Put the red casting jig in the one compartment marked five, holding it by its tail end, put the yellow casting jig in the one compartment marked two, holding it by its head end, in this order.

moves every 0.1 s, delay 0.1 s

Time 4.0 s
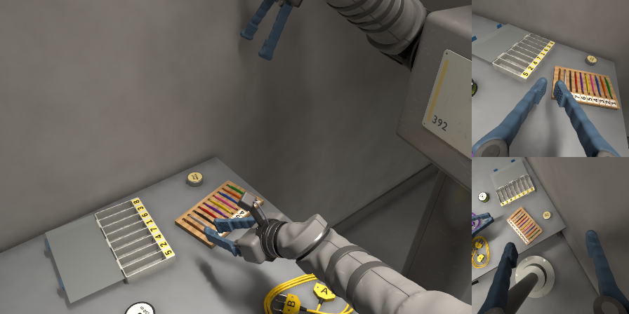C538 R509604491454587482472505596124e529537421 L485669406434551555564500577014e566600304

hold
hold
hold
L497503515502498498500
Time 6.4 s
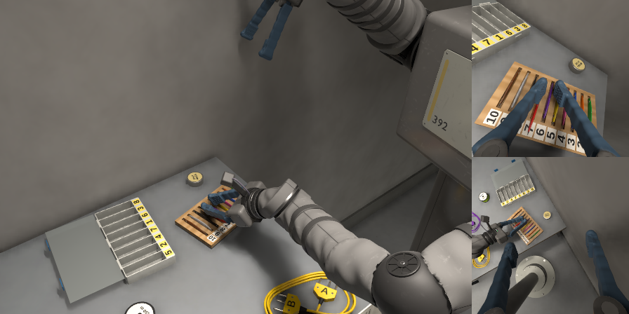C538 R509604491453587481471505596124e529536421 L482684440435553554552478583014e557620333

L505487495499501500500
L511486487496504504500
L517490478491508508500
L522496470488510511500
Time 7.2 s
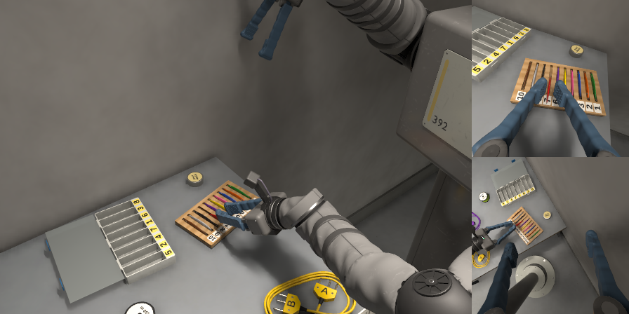C538 R509604491453587481471505596124e529536421 L492679428435553555564499577014e559612320

hold
L500507499500500501500
L501514499
L501516499
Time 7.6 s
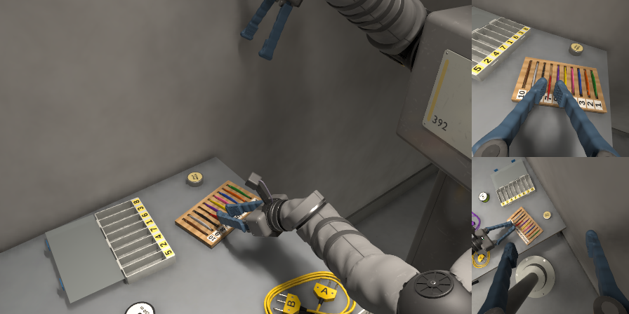C538 R509604491453587481471505596124e529537421 L492681427435553555565500576014e560613319

L501512499
hold
L500503500
hold
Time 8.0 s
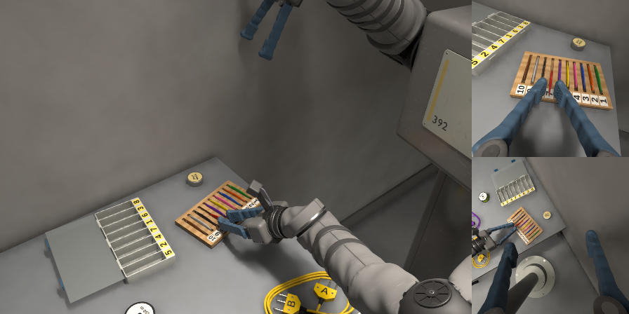C538 R509604491453587481471505596124e529537421 L492684427435553555565500576014e561616320

L500501500500500500486
L500500500
hold
hold
hold
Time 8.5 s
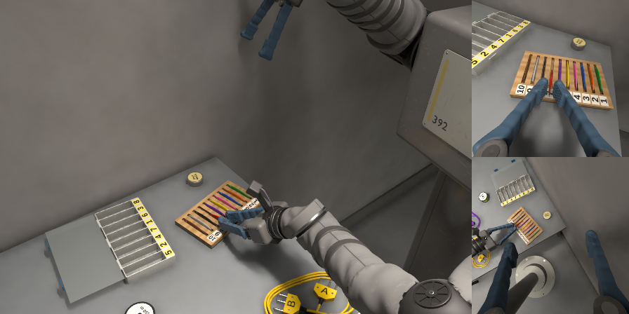C538 R509604491453587481471505596124e529537421 L492684427435553555565500576003e561616320

hold
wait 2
L500493500
L499486499500499500500
L493476495499493499500
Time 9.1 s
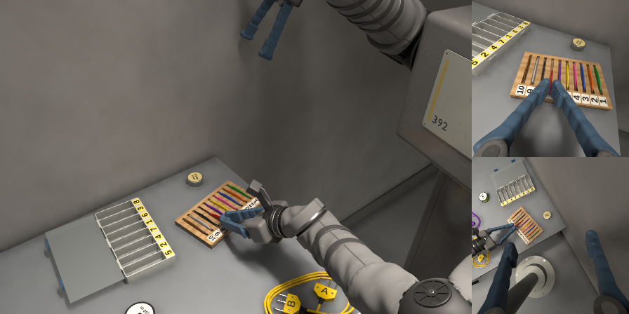C538 R509604491453587481471505596124e529537421 L492683427435553555565500576002e561616320

L486471490499486497500
L479471485499482496500
L475476482500480496500
L474484481500479496500
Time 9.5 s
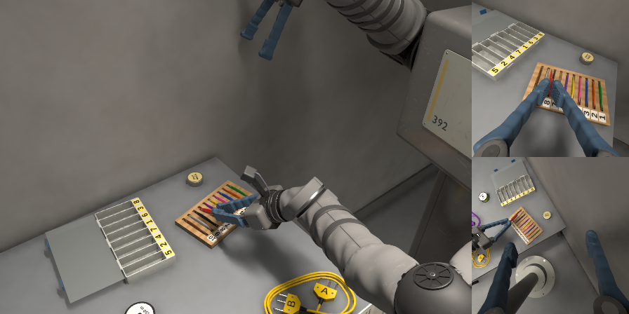C538 R509604491453587481471505596124e529537421 L486673423428556541549498587002e557608321

L473491481499479497500
L474497481499479496500
L474500481499479496500
L474502481499479496500
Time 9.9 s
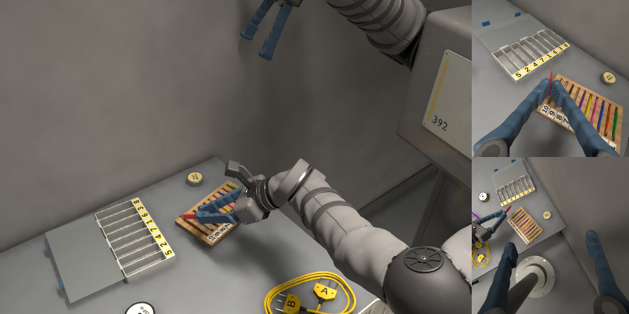C538 R509604491453587481471505596124e529537421 L477671416423560522525497597002e555608326

L474503481499479497500
L475503481499479497500
L475503481499479496500
L475503481499479496500
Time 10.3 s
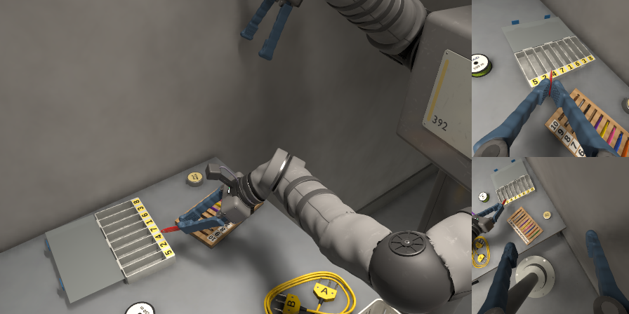C538 R509604491453587481471505596124e529537421 L468672409423563502500497600002e553609335

L475503481499479496500
L475503481499479497500
L476503481500479497500
L476503481500479497500
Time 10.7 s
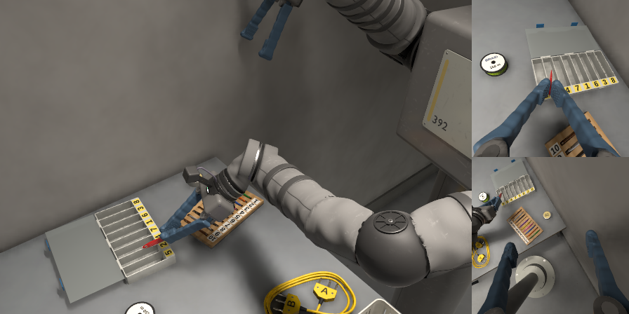C538 R509604491453587481471505596124e529537421 L459673402428567482475499597002e551611346

L477502482500480497500
L484501488499487498500
hold
L498500498500498500500
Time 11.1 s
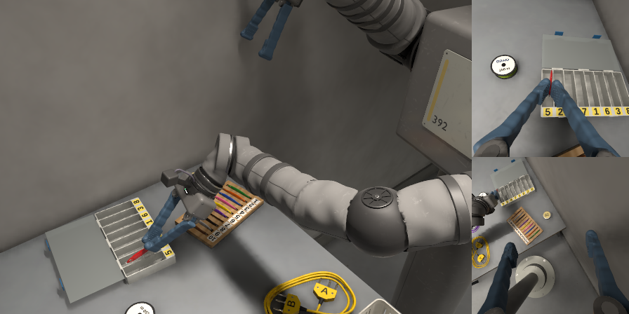C538 R509604491453587481471505596124e529537421 L453674397434569469458500591002e550611356

hold
L500500500500500500500
L501502500
L502509500
L503518500500500499500
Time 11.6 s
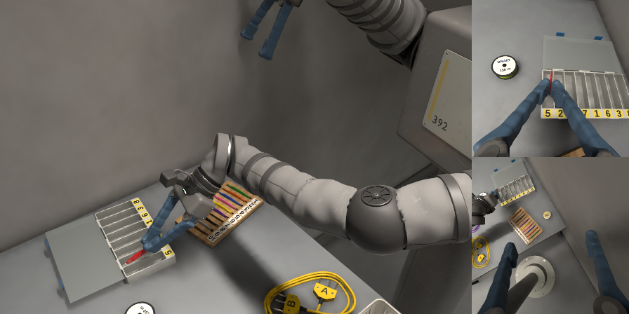C538 R509604491453587481471505596124e529537421 L453674397434569469457500590002e550611357

L502520500
L501517500
L500512501
L500508500500500500510
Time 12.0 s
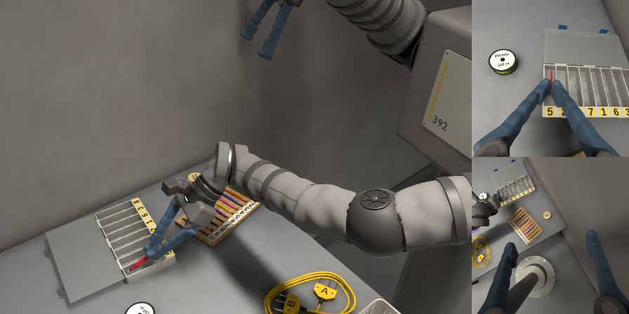C538 R509604491453587481471505596124e529537421 L453680397435569469457500590002e551614358

L500504500500500500508
hold
hold
hold
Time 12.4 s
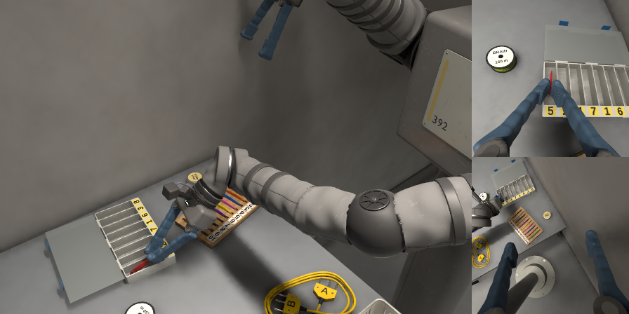C538 R509604491453587481471505596124e529537421 L453682397435570469457500590014e551615359

hold
hold
hold
L506484511501506501500
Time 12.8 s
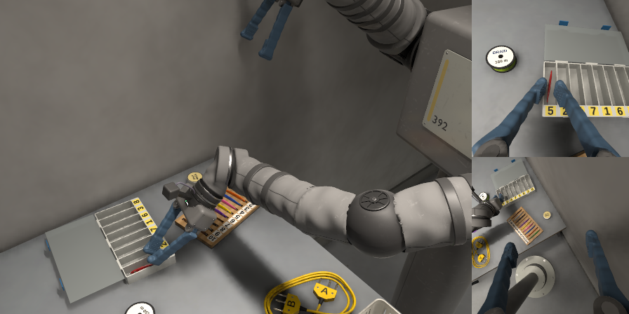C538 R509604491453587481471505596124e529537421 L453682397435570469457500590014e551615359

L512470523503512502500
L518467533504517503500
L520478536505519504500
L521490539505520504500
